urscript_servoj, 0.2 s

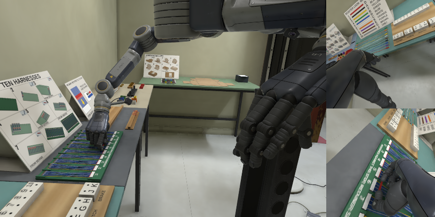R joints 43 75 -132 62 -28 33 87, 504 -212 7, 0 0 -100, 35 94 0, 12, tips 17 27 106, 18 65 108, 6 44 73, -10 41 64, -21 39 58. L joints -5 85 90 131 -55 -113 -118, 302 380 274, 0 0 -100, -100 0 0, 96, tips 15 12 123, 21 -106 124, 4 -106 125, -13 -107 122, -28 -104 102. Torso joints 652. Base. Camera 559 603 411, -33 -90 -28, -94 33 4
servoj([0.7586, 1.3089, -2.2956, 1.0796, -0.4917, 0.5707, 1.5214]) # right
rq_move(223) # right
set_thumb([0.017, 0.027, 0.106]) # right
set_index([0.018, 0.065, 0.108]) # right
set_middle([0.006, 0.044, 0.073]) # right
set_ring([-0.010, 0.041, 0.064]) # right
set_little([-0.021, 0.039, 0.058]) # right
servoj([-0.0888, 1.4906, 1.5644, 2.2829, -0.9512, -1.9769, -2.0579]) # left
rq_move(0) # left
set_thumb([0.015, 0.012, 0.123]) # left
set_index([0.021, -0.106, 0.124]) # left
set_middle([0.004, -0.106, 0.125]) # left
set_ring([-0.013, -0.107, 0.122]) # left
set_little([-0.028, -0.104, 0.102]) # left
set_torso([0.652])
set_base([0.000, 0.000, 0.0000])

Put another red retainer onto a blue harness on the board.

servoj([0.7604, 1.3073, -2.2967, 1.0809, -0.4923, 0.5676, 1.5205]) # right
rq_move(225) # right
set_thumb([0.017, 0.027, 0.107]) # right
set_index([0.018, 0.064, 0.107]) # right
set_ring([-0.010, 0.040, 0.064]) # right
set_little([-0.021, 0.040, 0.059]) # right
set_base([0.000, 0.000, -0.0001])
